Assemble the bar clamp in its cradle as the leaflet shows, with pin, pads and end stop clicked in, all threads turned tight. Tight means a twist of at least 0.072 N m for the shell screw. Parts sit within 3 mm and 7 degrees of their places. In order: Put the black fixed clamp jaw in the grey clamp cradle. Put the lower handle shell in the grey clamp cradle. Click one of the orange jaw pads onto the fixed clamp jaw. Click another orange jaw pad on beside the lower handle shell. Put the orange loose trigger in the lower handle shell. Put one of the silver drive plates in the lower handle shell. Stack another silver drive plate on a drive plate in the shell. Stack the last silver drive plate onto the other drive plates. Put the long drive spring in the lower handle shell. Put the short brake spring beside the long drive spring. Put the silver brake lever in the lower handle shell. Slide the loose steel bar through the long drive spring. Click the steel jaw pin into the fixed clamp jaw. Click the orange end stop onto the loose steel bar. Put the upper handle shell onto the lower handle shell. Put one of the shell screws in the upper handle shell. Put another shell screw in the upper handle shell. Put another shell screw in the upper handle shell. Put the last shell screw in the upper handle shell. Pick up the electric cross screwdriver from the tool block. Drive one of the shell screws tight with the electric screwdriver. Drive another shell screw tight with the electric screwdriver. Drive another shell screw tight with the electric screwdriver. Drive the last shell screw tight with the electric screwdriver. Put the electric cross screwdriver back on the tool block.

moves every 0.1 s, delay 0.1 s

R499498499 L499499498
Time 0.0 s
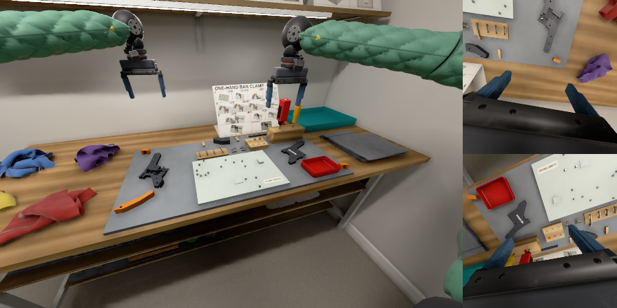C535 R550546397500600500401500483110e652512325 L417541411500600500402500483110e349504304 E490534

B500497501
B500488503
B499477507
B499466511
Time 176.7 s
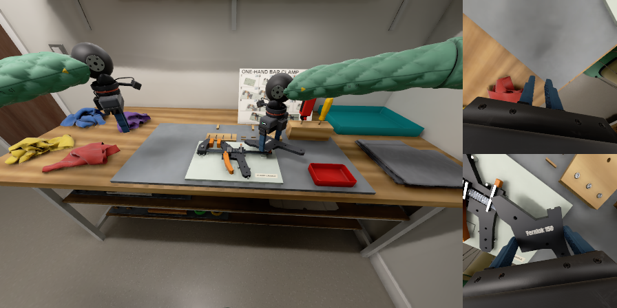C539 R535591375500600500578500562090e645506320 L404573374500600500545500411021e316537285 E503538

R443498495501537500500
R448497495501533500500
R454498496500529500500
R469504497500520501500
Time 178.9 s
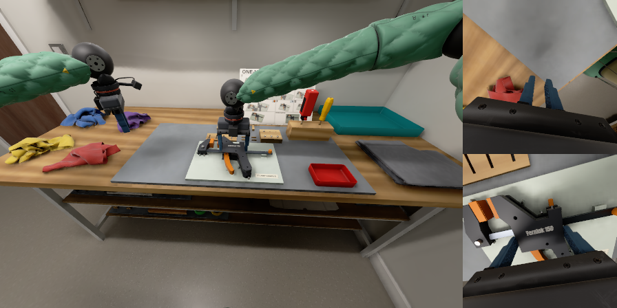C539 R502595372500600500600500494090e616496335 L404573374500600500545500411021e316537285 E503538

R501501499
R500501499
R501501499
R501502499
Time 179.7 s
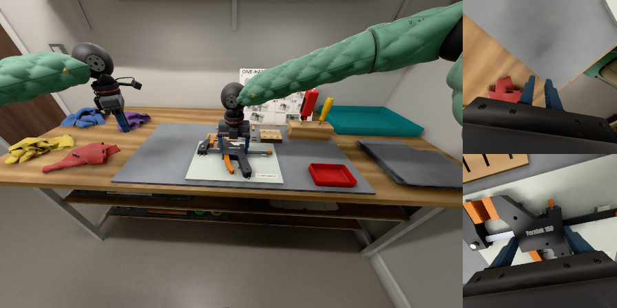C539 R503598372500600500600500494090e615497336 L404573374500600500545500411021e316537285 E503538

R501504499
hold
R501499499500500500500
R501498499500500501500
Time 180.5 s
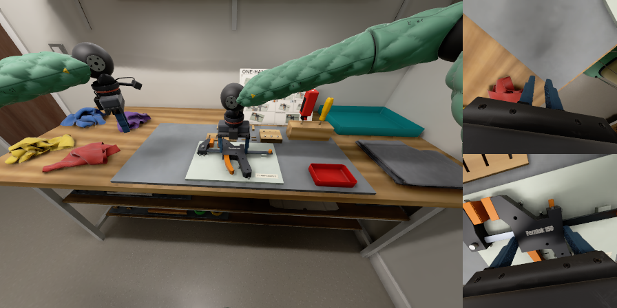C539 R503598372500600500600500494090e615497336 L404573374500600500545500411021e316537285 E503538

hold
R500499498
R500498498
hold
R501498498
R501498499
R501498500
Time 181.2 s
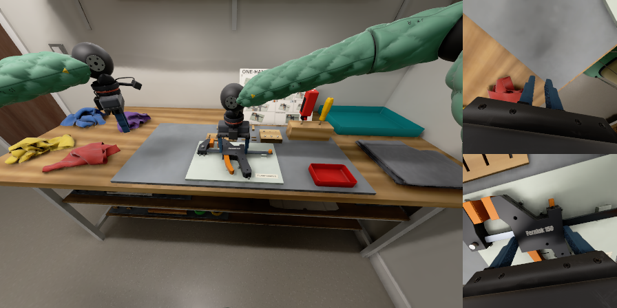C539 R503598372500600500600500494090e615497336 L404573374500600500545500411021e316537285 E503538

hold
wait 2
R501499498
R501501498
R501502499
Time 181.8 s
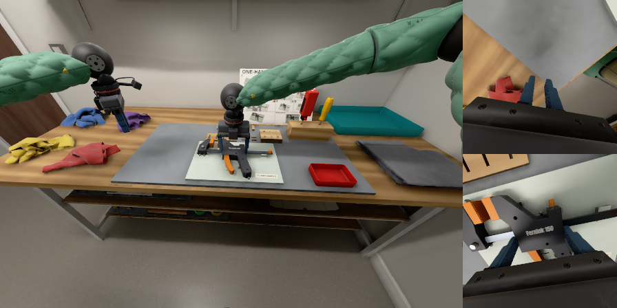C539 R503598372500600500600500494090e615497336 L404573374500600500545500411021e316537285 E503538

hold
R501500499
R501500499500500500500
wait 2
R501499499
R501498499500500500510
R501497499500500500507
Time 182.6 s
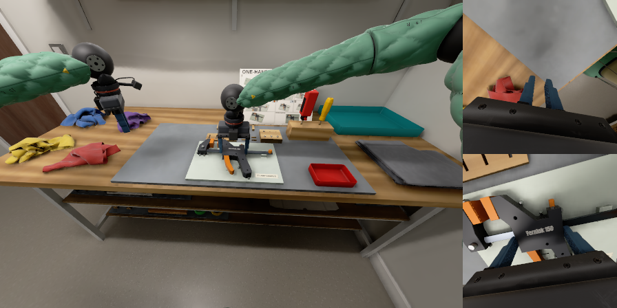C539 R503598372500600500600500494090e615498336 L404573374500600500545500411021e316537285 E503538

hold
hold
R501498499
R501493499
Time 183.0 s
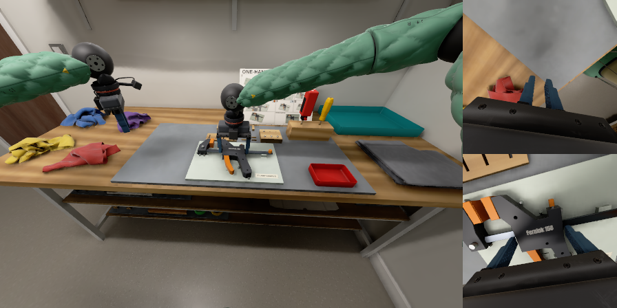C539 R503598372500600500600500495097e615498336 L404573374500600500545500411021e316537285 E503538

R502487500
R505483504
R510483509500500500460
R520487521500500500460
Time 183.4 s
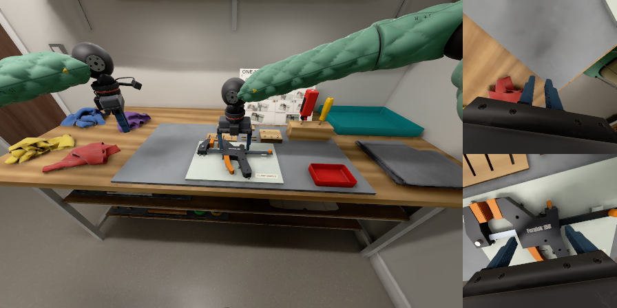C539 R504593374500600500600500494097e617496335 L404573374500600500545500411021e316537285 E503538

R530493532500500500460
R536498539500500500460e516512498
R538498541500500500466e513512499
R537497540e511513500
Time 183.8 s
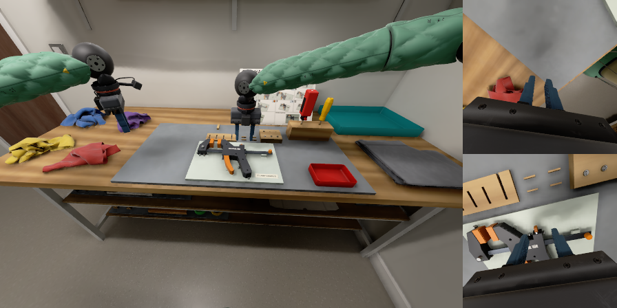C539 R516591387500600499600500495036e623499332 L404573374500600500545500411021e316537285 E503538

R536497540e510514501
R537498541501500500500
R537498539
R535499537
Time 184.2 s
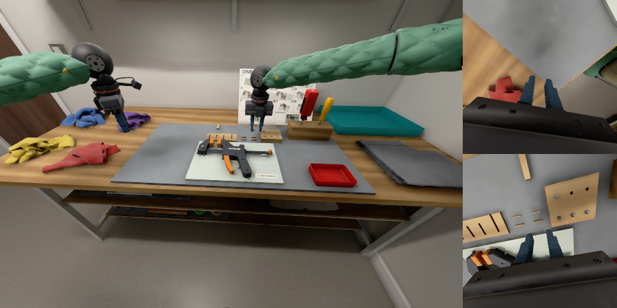C539 R531590404500600499600500495027e629503331 L404573374500600500545500411021e316537285 E503538

R530500532
R520505521
R510510510
R503508503
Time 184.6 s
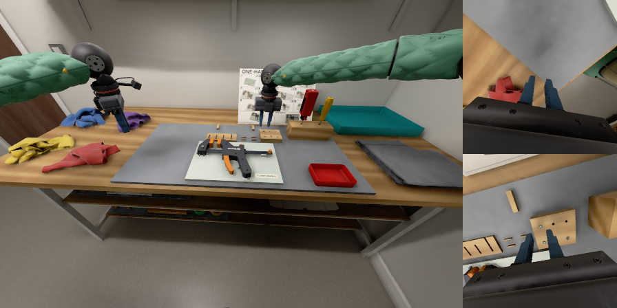C539 R541592416500600499600500495027e632507331 L404573374500600500545500411021e316537285 E503538

R501502500
hold
hold
hold
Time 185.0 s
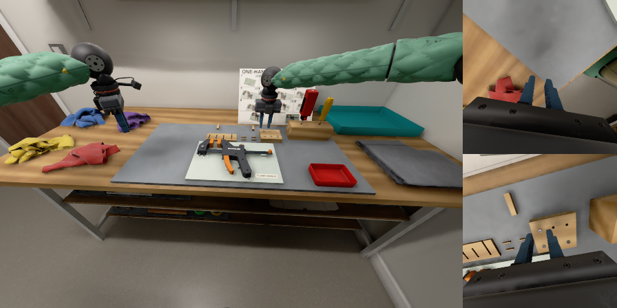C539 R541594416500600500600500495027e632509332 L404573374500600500545500411021e316537285 E503538

R501499499
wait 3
R501504499500501500500
R501510499e494507507
R501514499500501500500e494507507
R501512499
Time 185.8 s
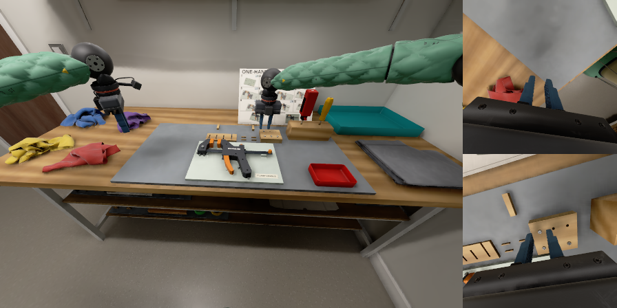C539 R541596416500600500600500494027e631509332 L404573374500600500545500411021e316537285 E503538

R501506499
R501501499501500500473
R501499499
R501499499500500500500
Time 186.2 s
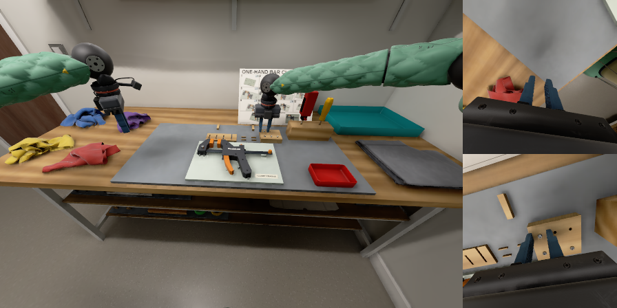C539 R541600416500600500600500493021e631510332 L404573374500600500545500411021e316537285 E503538

R501499499
R501498499
R501493499
R501487499
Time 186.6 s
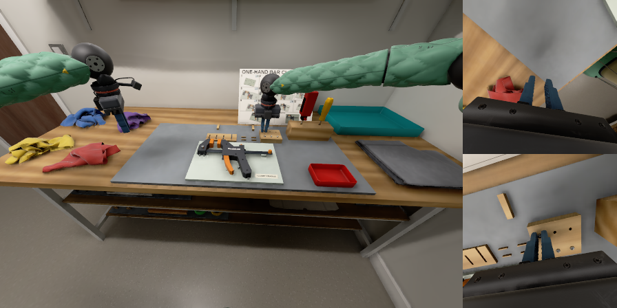C539 R541600416500600500600500493008e631510333 L404573374500600500545500411021e316537285 E503538

R501483499
R500482498
R494482494
R485481488
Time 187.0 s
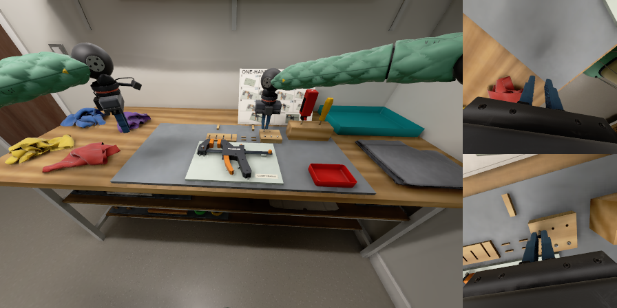C539 R541594416500600500600500493008e631508331 L404573374500600500545500411021e316537285 E503538

R471486478
R459491470e478490509
R452494465e473489511
R450495464e472491512
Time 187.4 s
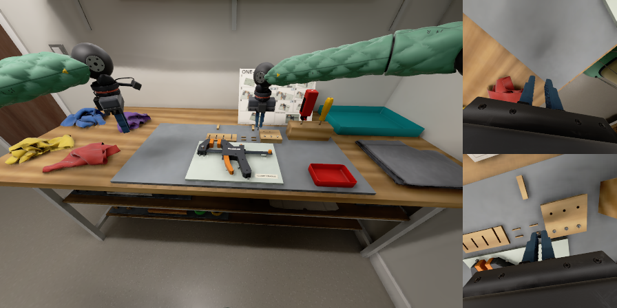C539 R530589408500600500600500493008e627503332 L404573374500600500545500411021e316537285 E503538

R450496463e470492512
R451495464
R453494465
R458496468
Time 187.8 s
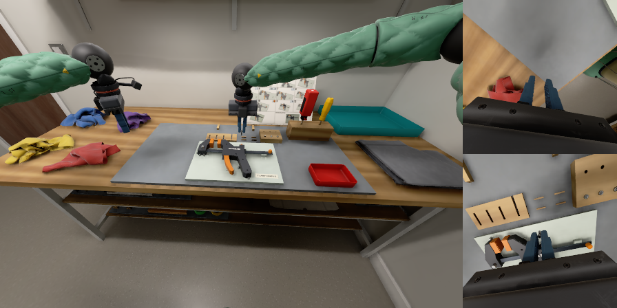C539 R509587394501600500600499493008e616497335 L404573374500600500545500411021e316537285 E503539

R471503477
R483509486
R494508494
hold
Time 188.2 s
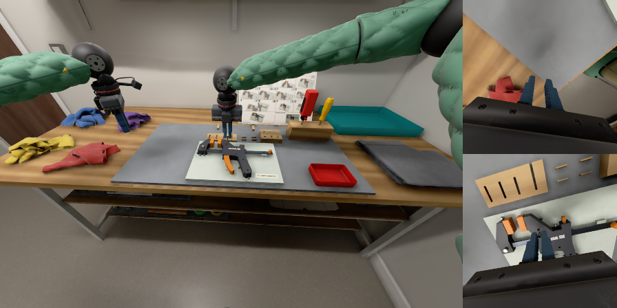C539 R496589385501600500600499493008e608496338 L404573374500600500545500411021e317537285 E503538

hold
hold
hold
hold
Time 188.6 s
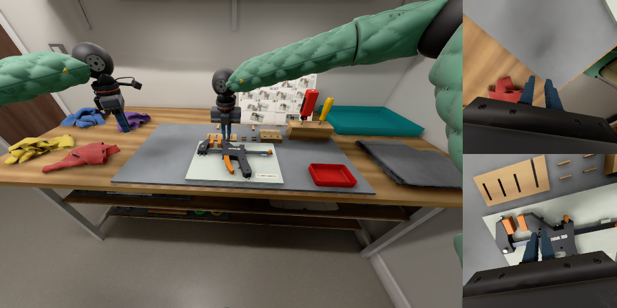C539 R495589384500600500600500493008e608496338 L404573374500600500545500411021e316537285 E503538

hold
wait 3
R501499499
R501500500
R502501500
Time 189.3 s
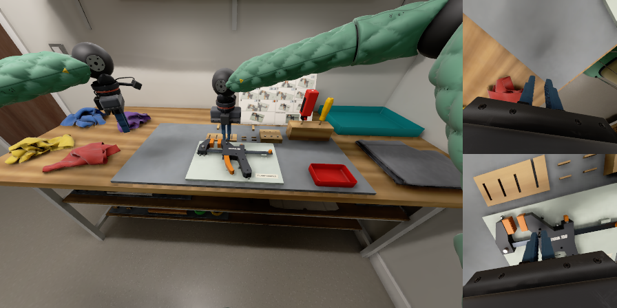C539 R496590384500600500600500493008e608496338 L404573374500600500545500411021e317537285 E503538

R502502500
R501502499
hold
R500501499
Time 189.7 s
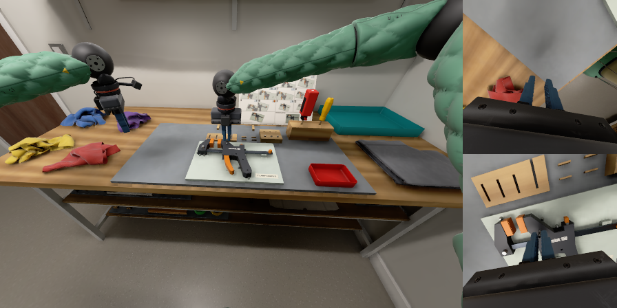C539 R496591384500600500600500493008e608497339 L404573374500600500545500411021e316537285 E503538

R501501499
R501502499
R501502499
R501503499499500500500
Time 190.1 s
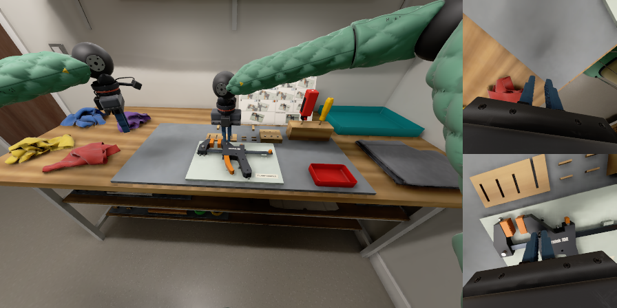C539 R496592385500600500600500493008e608497339 L404573374500600500545500411021e317537285 E503538

R501503499
R501503499
R501503499
R501503498
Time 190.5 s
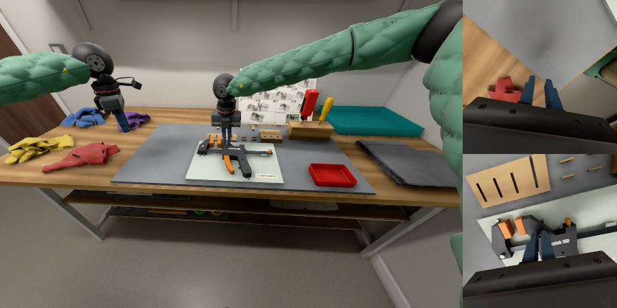C539 R496594385500600499600500493008e607498340 L404573374500600500545500411021e317537285 E503538

R501503498
hold
R501500499
hold
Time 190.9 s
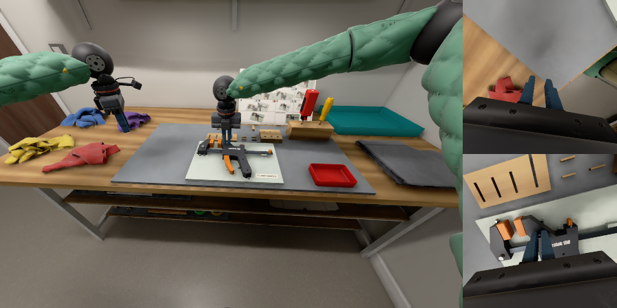C539 R496595384500600499600500493008e607499340 L404573374500600500545500411021e317537285 E503538

hold
R501499499500500500510
R501499499500500500508
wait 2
R501497499
R500494499
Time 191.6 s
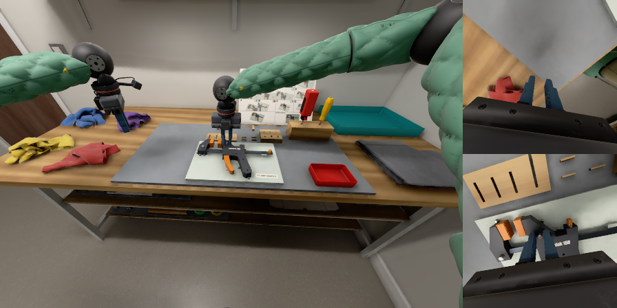C539 R496595384500600499600500493016e607499340 L404573374500600500545500411021e317537285 E503538

R503490500
R510485503e503496497
R521485509501500500505
R535490515
